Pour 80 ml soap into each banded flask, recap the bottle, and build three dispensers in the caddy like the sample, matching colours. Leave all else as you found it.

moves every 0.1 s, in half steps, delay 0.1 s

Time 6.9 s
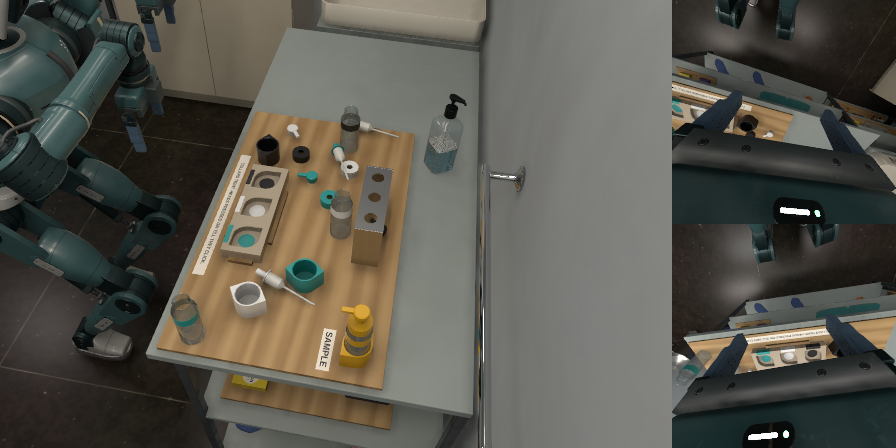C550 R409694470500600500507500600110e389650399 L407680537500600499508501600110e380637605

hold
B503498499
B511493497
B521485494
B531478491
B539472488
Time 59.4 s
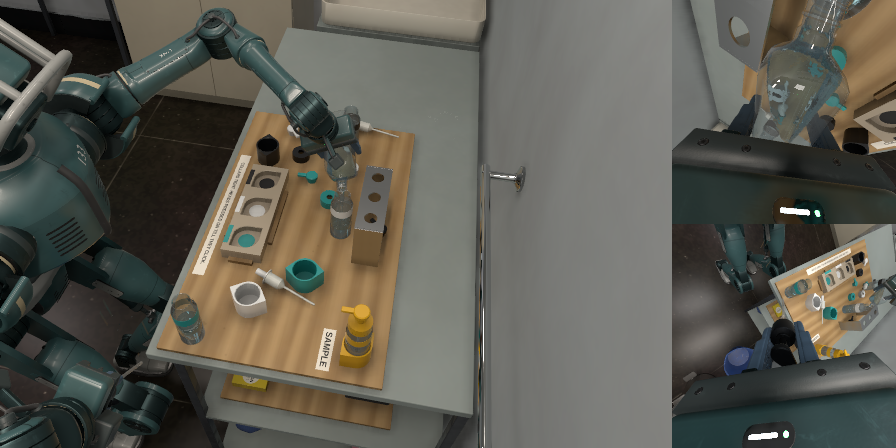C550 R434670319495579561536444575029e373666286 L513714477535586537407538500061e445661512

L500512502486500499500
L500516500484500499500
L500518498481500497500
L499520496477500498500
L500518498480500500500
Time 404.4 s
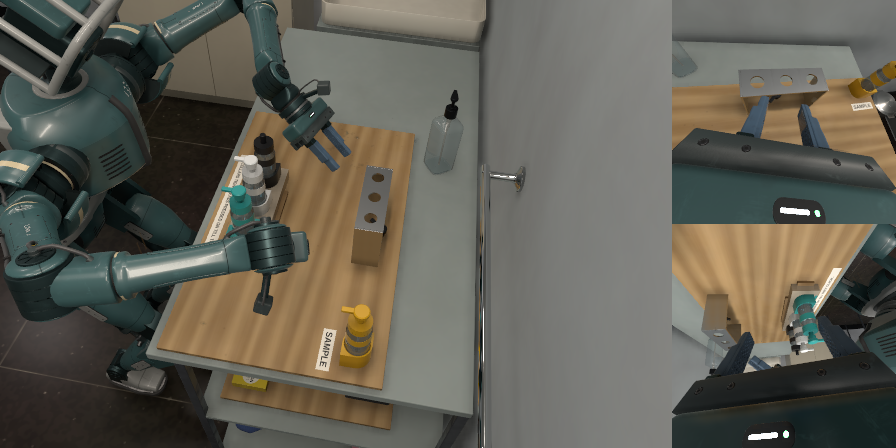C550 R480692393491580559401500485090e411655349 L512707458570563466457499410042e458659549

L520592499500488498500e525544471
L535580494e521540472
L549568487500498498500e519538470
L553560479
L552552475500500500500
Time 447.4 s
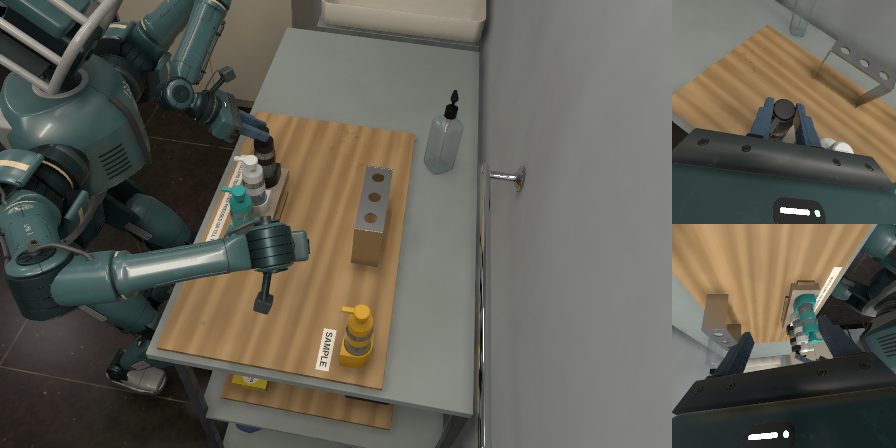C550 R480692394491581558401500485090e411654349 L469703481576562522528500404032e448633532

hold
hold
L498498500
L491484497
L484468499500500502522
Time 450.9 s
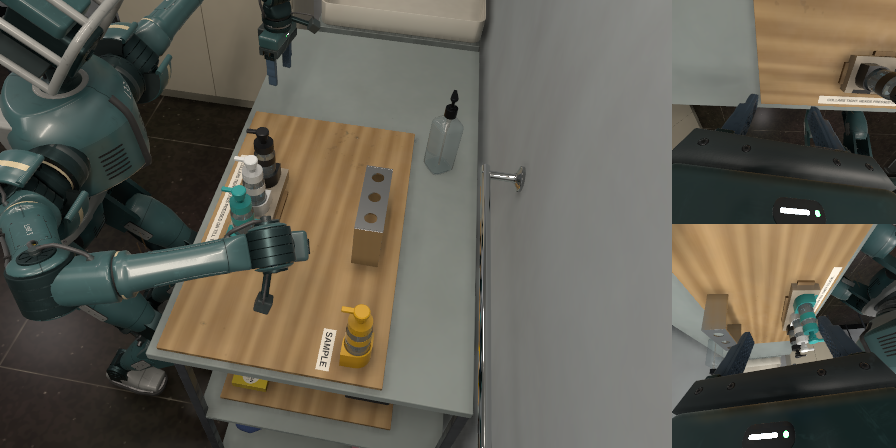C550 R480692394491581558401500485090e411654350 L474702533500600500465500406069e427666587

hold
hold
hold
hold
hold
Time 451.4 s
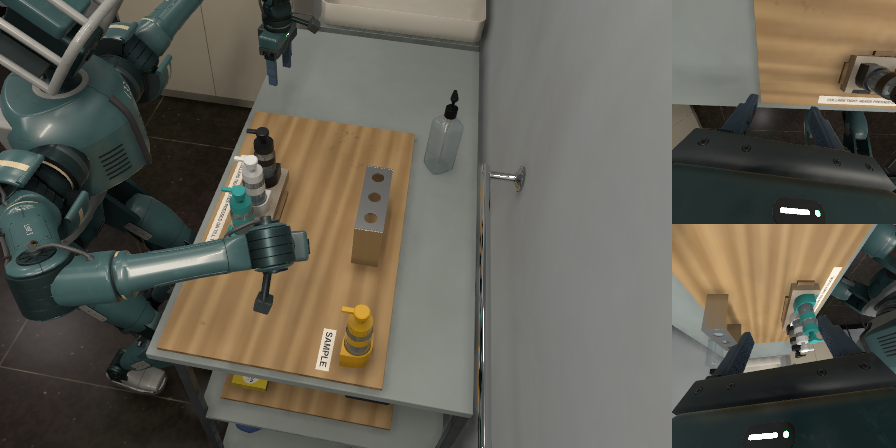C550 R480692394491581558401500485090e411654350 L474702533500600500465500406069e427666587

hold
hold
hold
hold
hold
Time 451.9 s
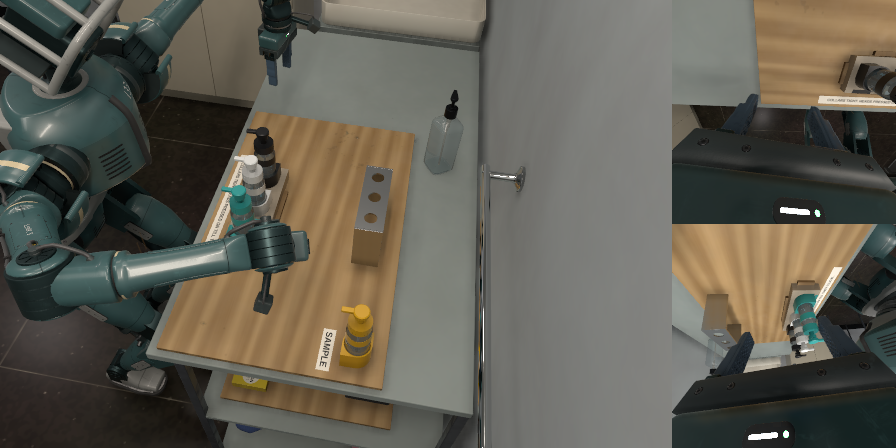C550 R480692394491581558401500485090e411654350 L474702533500600500465500406069e427666587

hold
hold
hold
hold
hold
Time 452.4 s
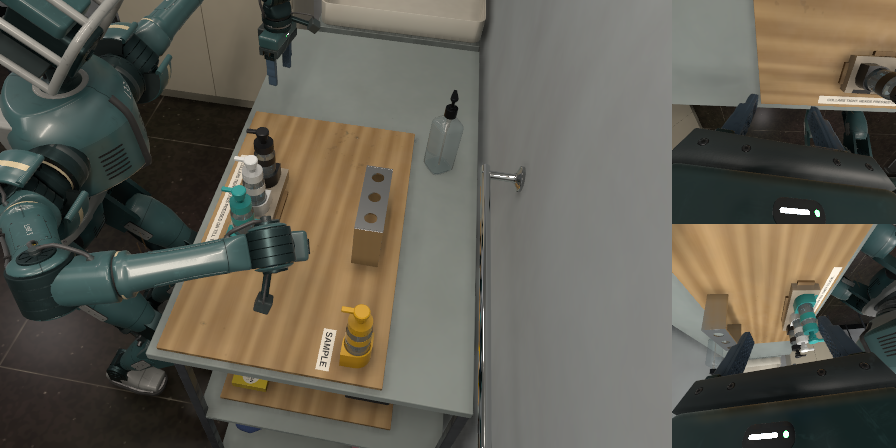C550 R480692394491581558401500485090e411654350 L474702533500600500465500406069e427666587

hold
hold
hold
hold
hold
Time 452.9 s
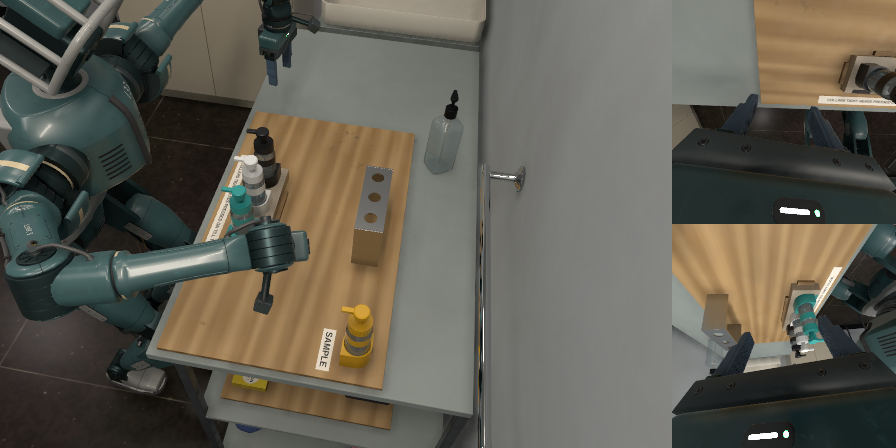C550 R480692394491581558401500485090e411654350 L474702533500600500465500406069e427666587

hold
hold
hold
hold
hold
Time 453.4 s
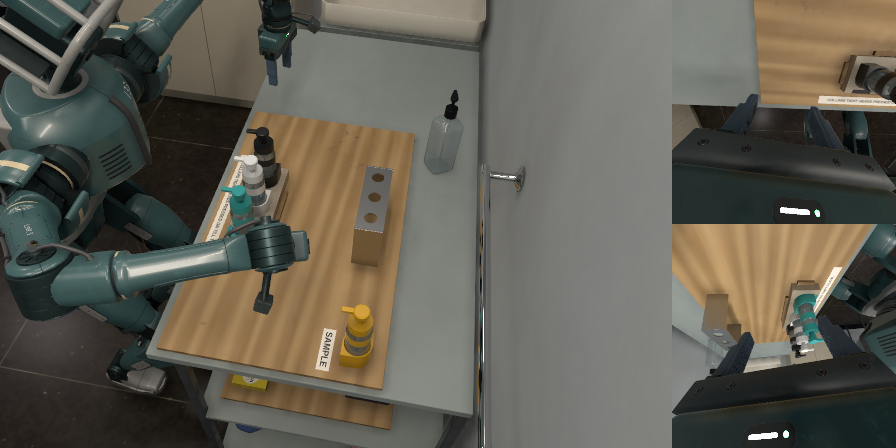C550 R480692394491581558401500485090e411654350 L474702533500600500465500406069e427666587

hold
hold
hold
hold
hold
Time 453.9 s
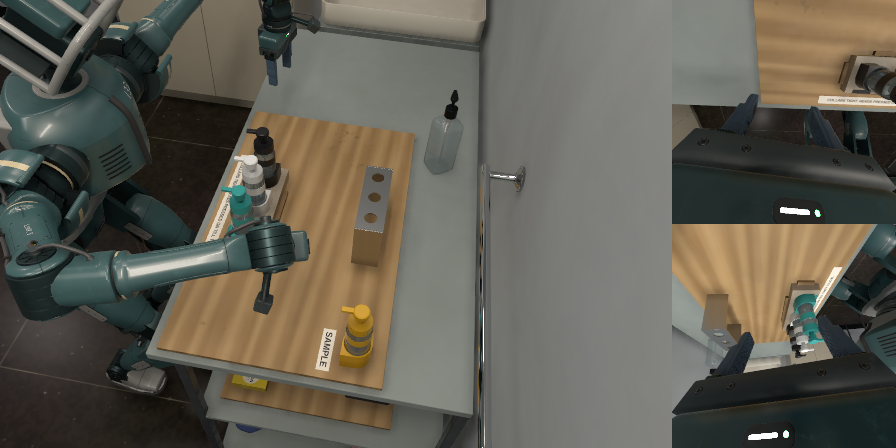C550 R480692394491581558401500485090e411654350 L474702533500600500465500406069e427666587

hold
hold
hold
hold
hold
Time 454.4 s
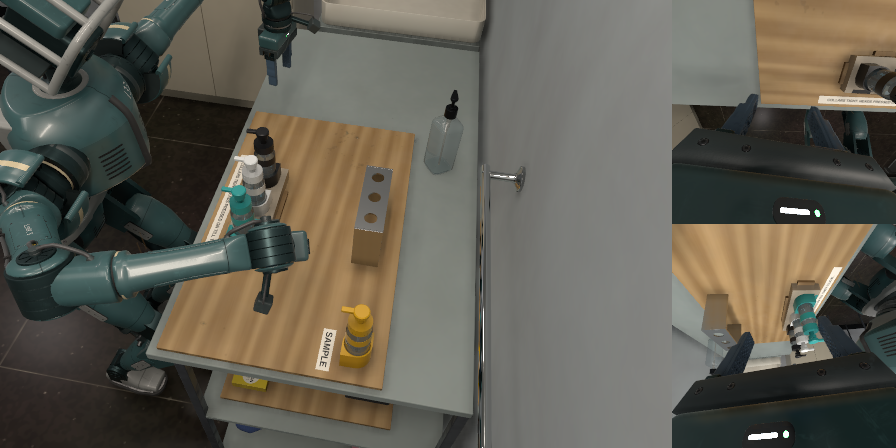C550 R480692394491581558401500485090e411654350 L474702533500600500465500406069e427666587

hold
hold
hold
hold
hold
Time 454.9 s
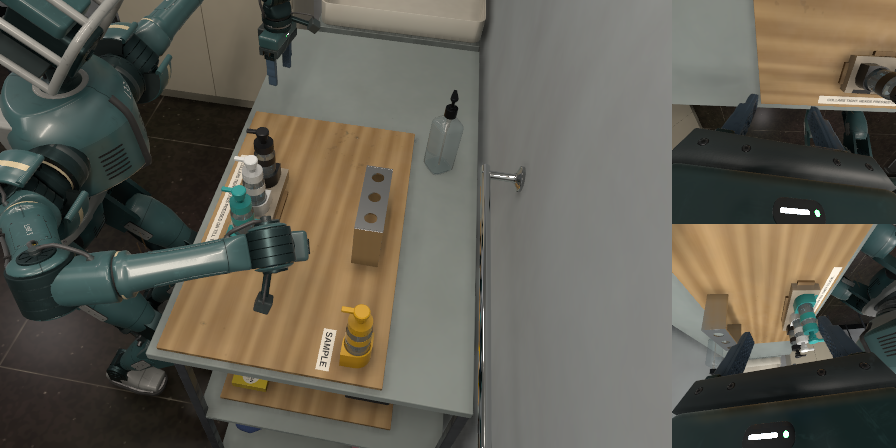C550 R480692394491581558401500485090e411654350 L474702533500600500465500406069e427666587

hold
hold
hold
hold
hold
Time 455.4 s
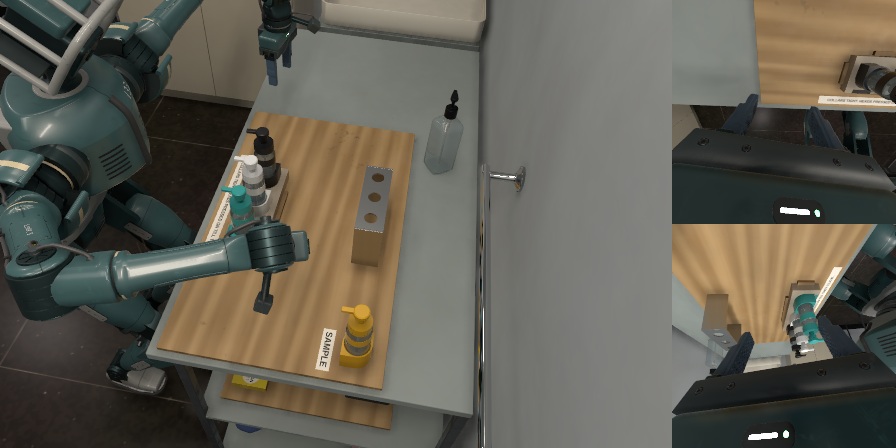C550 R480692394491581558401500485090e411654350 L474702533500600500465500406069e427666587

hold
hold
hold
hold
hold
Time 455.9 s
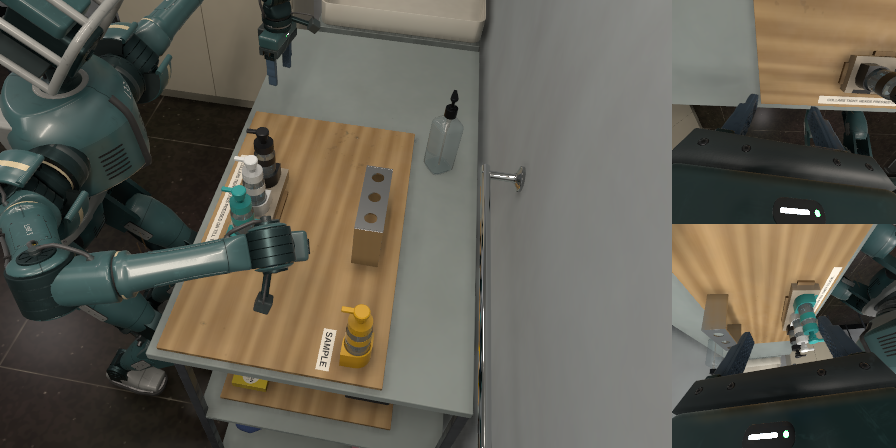C550 R480692394491581558401500485090e411654350 L474702533500600500465500406069e427666587

hold
hold
hold
hold
hold
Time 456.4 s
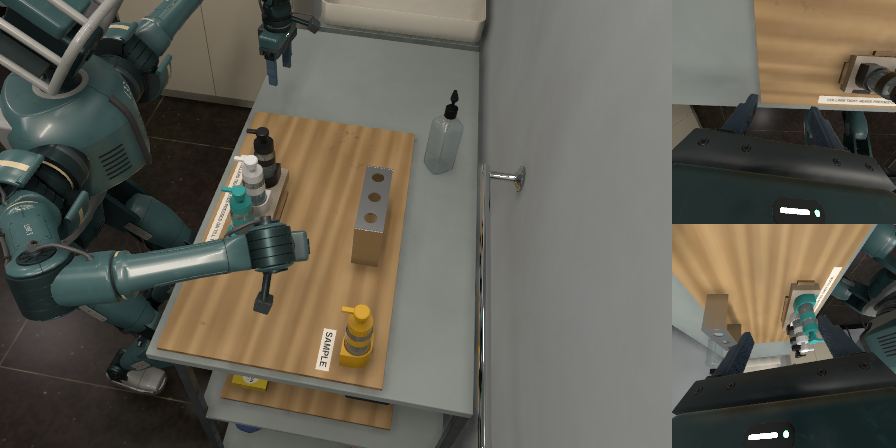C550 R480692394491581558401500485090e411654350 L474702533500600500465500406069e427666587

hold
hold
hold
hold
hold
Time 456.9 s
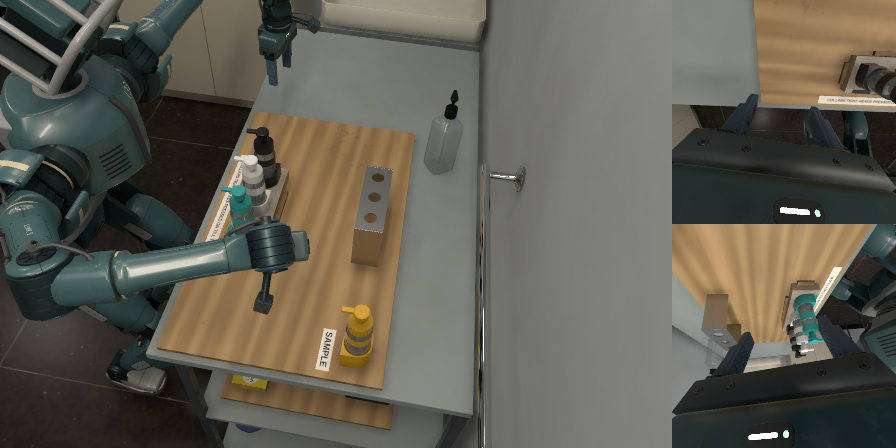C550 R480692394491581558401500485090e411654350 L474702533500600500465500406069e427666587

hold
hold
hold
hold
hold
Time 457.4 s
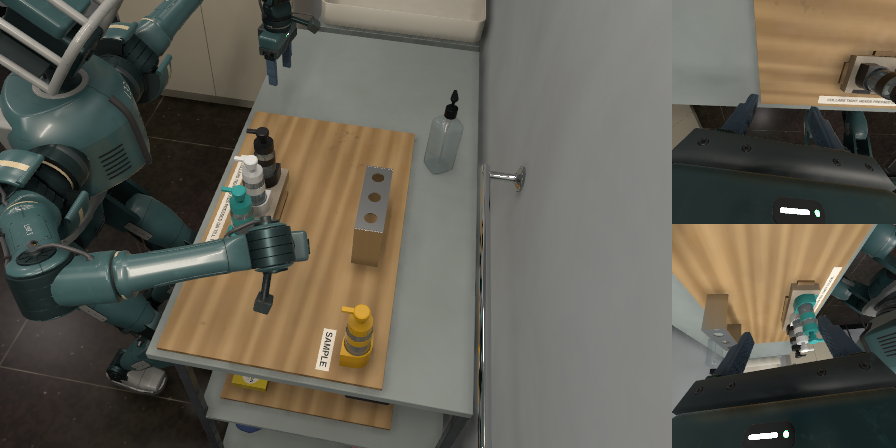C550 R480692394491581558401500485090e411654350 L474702533500600500465500406069e427666587

hold
hold
hold
hold
hold
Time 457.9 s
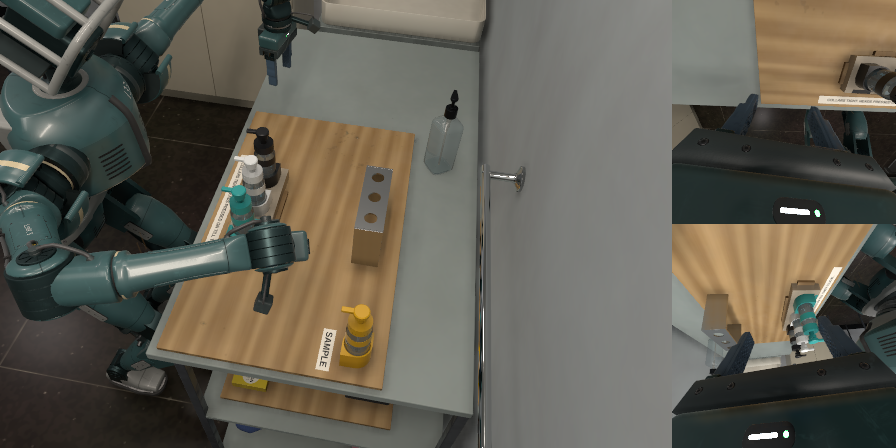C550 R480692394491581558401500485090e411654350 L474702533500600500465500406069e427666587

hold
hold
hold
hold
hold
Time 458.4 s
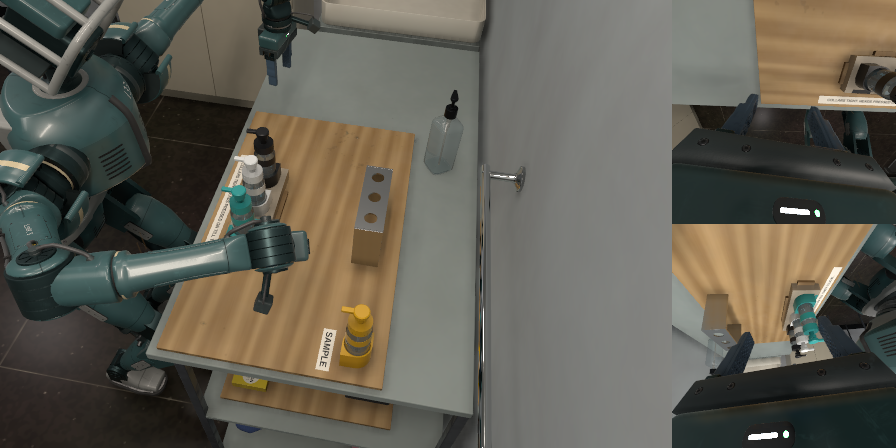C550 R480692394491581558401500485090e411654350 L474702533500600500465500406069e427666587

hold
hold
hold
hold
hold
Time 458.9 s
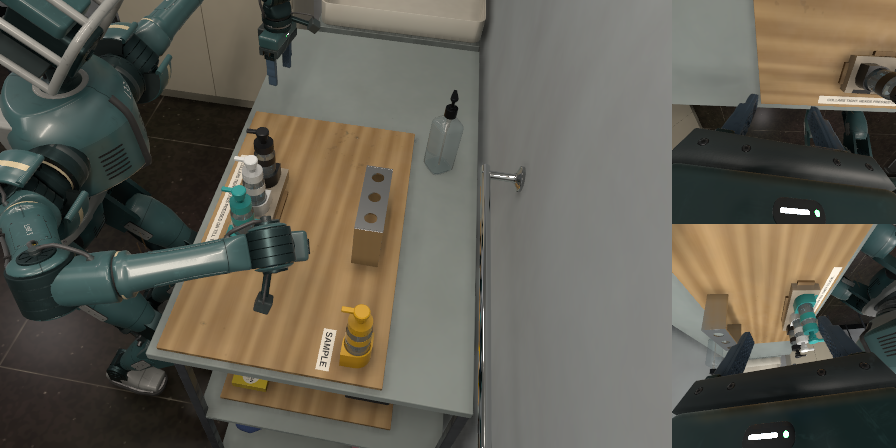C550 R480692394491581558401500485090e411654350 L474702533500600500465500406069e427666587

hold
hold
hold
hold
hold
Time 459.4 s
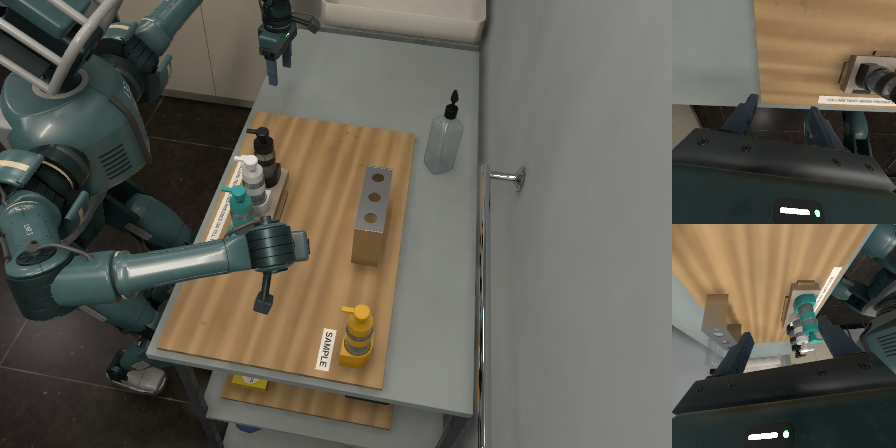C550 R480692394491581558401500485090e411654350 L474702533500600500465500406069e427666587

hold
hold
hold
hold
hold
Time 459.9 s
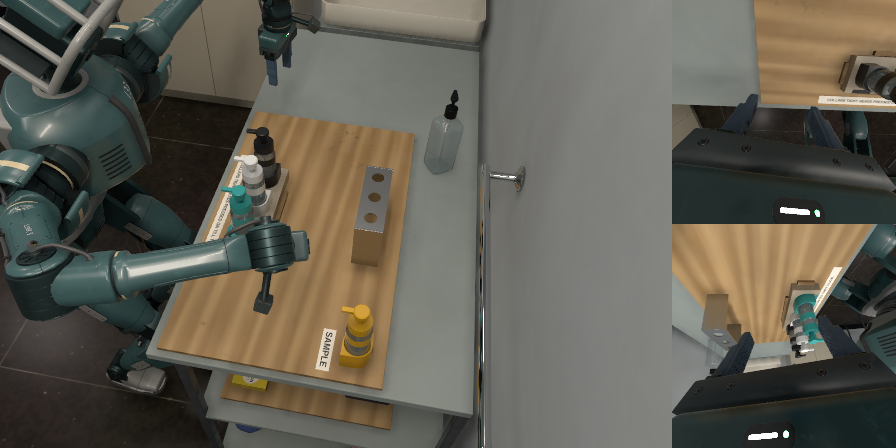C550 R480692394491581558401500485090e411654350 L474702533500600500465500406069e427666587

hold
hold
hold
hold
hold
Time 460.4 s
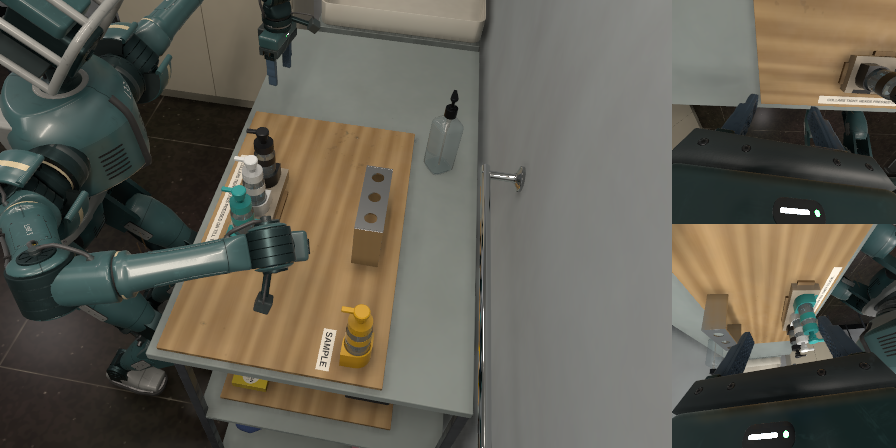C550 R480692394491581558401500485090e411654350 L474702533500600500465500406069e427666587

hold
hold
hold
hold
hold
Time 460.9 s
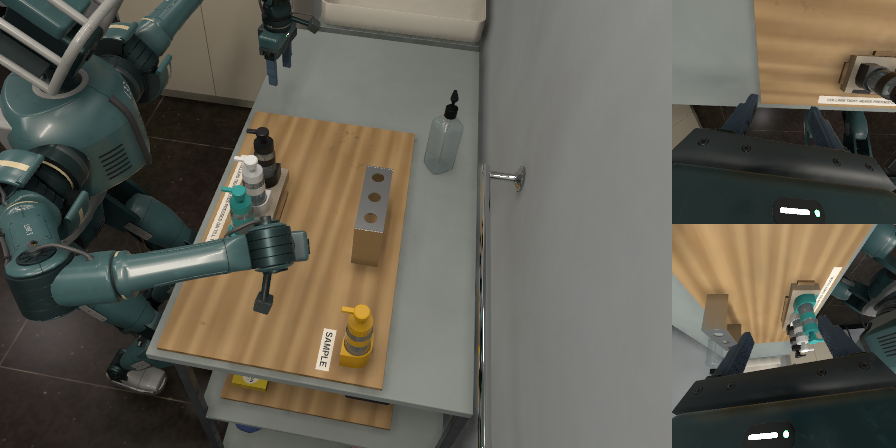C550 R480692394491581558401500485090e411654350 L474702533500600500465500406069e427666587

hold
hold
hold
hold
hold
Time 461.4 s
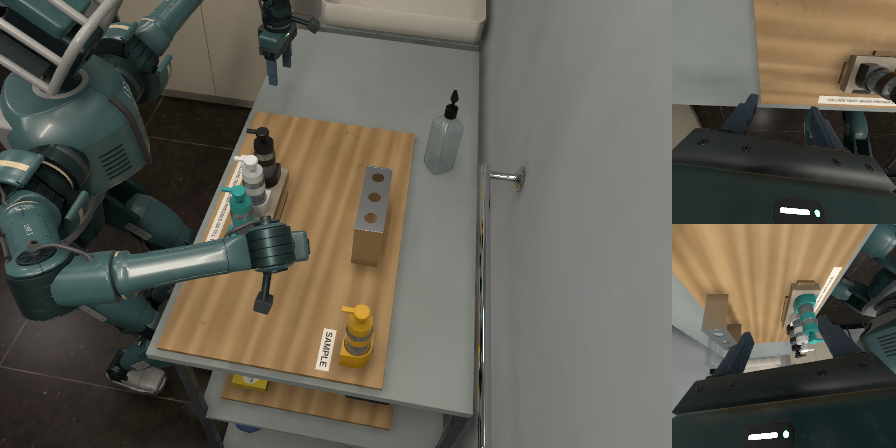C550 R480692394491581558401500485090e411654350 L474702533500600500465500406069e427666587

hold
hold
hold
hold
hold
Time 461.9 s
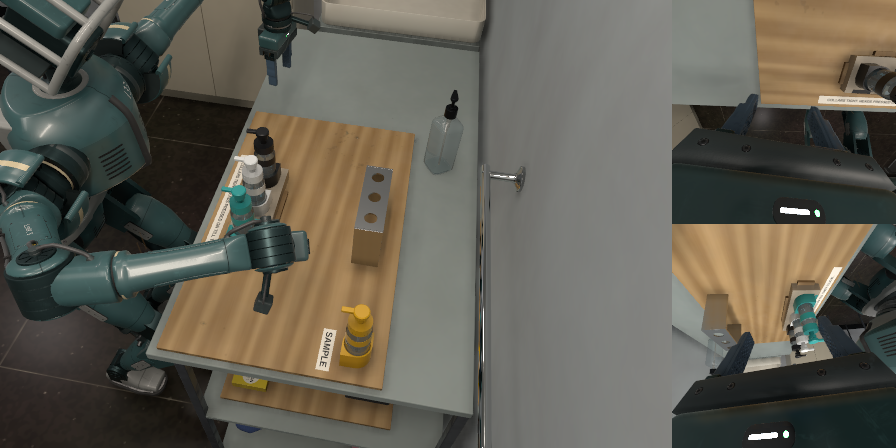C550 R480692394491581558401500485090e411654350 L474702533500600500465500406069e427666587

hold
hold
hold
hold
hold
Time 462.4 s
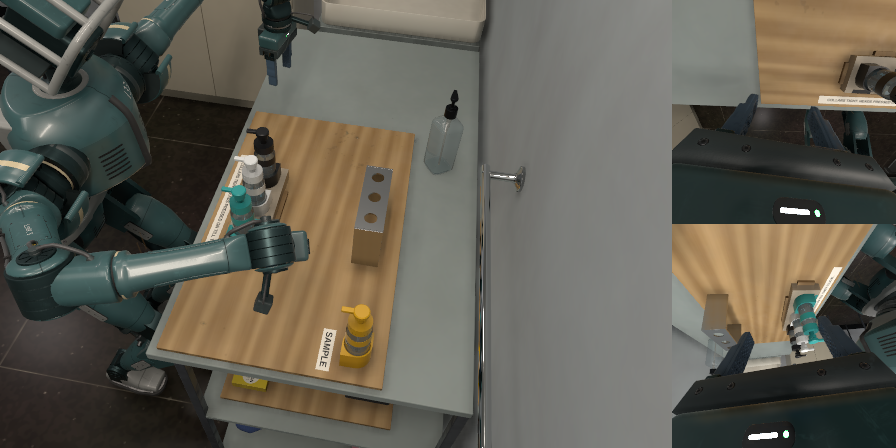C550 R480692394491581558401500485090e411654350 L474702533500600500465500406069e427666587

hold
hold
hold
hold
hold
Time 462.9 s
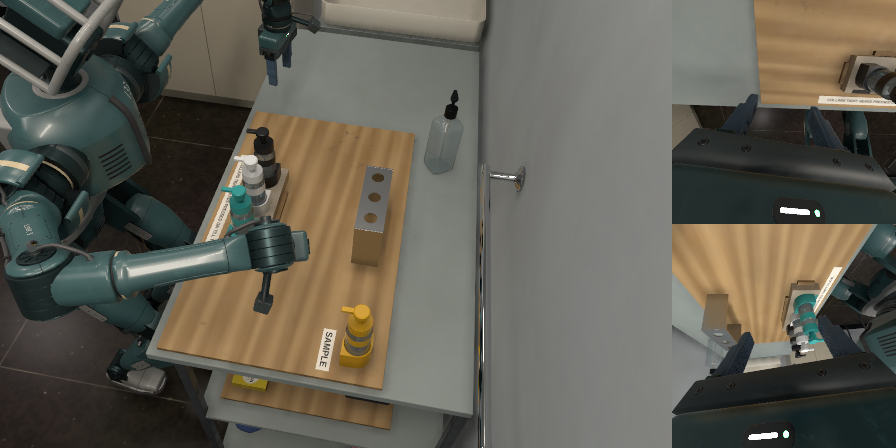C550 R480692394491581558401500485090e411654350 L474702533500600500465500406069e427666587

hold
hold
hold
hold
hold
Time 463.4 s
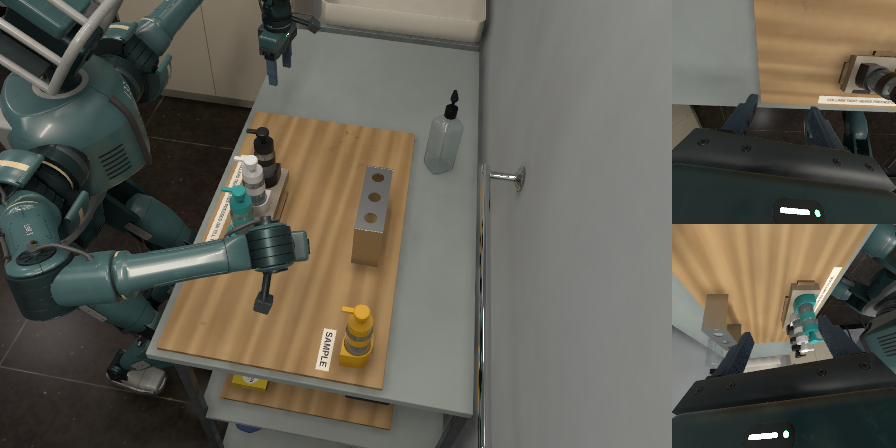C550 R480692394491581558401500485090e411654350 L474702533500600500465500406069e427666587

hold
hold
hold
hold
hold
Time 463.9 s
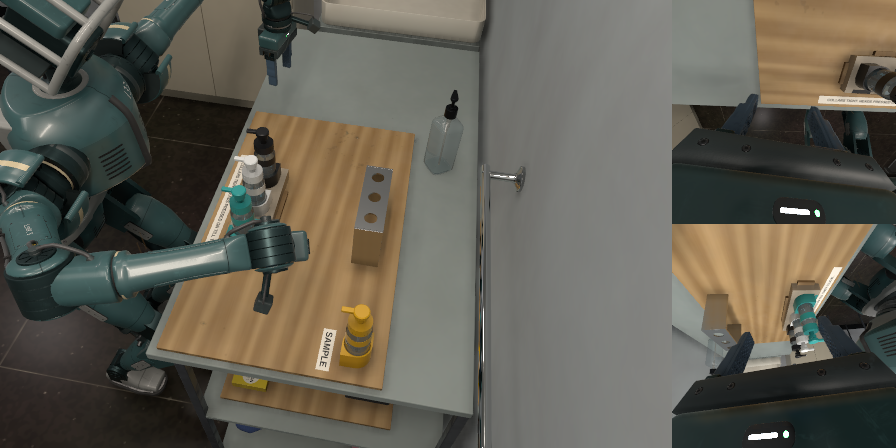C550 R480692394491581558401500485090e411654350 L474702533500600500465500406069e427666587

hold
hold
hold
hold
hold
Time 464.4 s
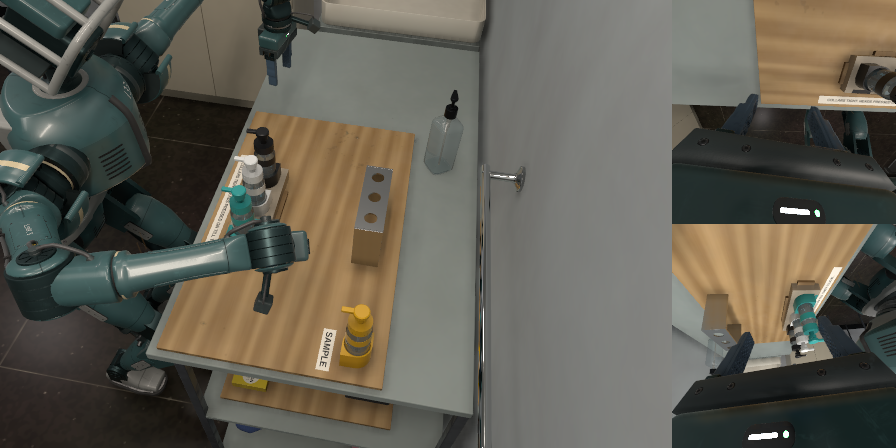C550 R480692394491581558401500485090e411654350 L474702533500600500465500406069e427666587

hold
hold
hold
hold
hold
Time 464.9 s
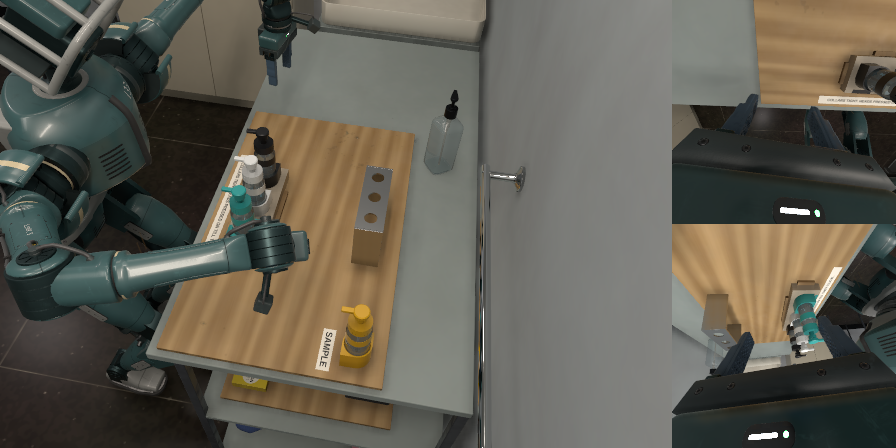C550 R480692394491581558401500485090e411654350 L474702533500600500465500406069e427666587

hold
hold
hold
hold
hold
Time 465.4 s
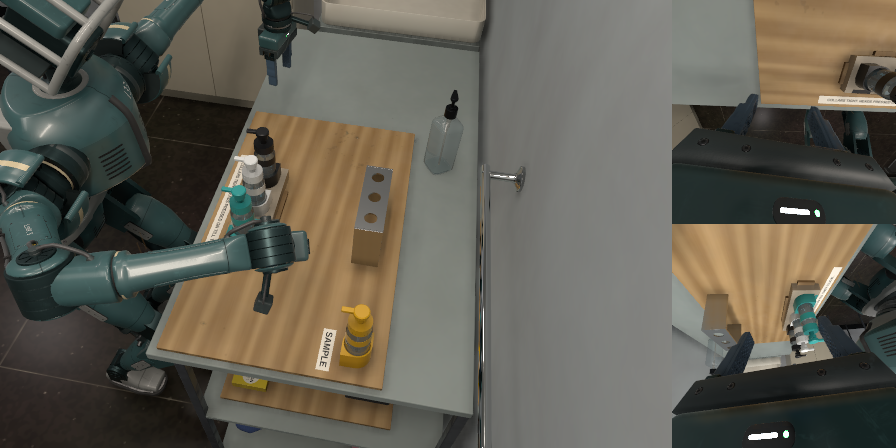C550 R480692394491581558401500485090e411654350 L474702533500600500465500406069e427666587

done
